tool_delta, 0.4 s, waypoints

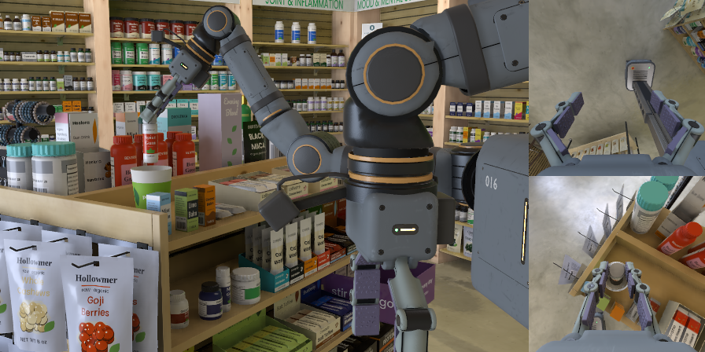R -231 57 1239, -64 76 5, 8 0 100, 29. L 95 222 450, 0 100 0, -9 0 100, 106. Camera 506, 0 15 99, 100 0 0

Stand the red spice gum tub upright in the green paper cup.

R453500563500500500492 L500500500500500500500
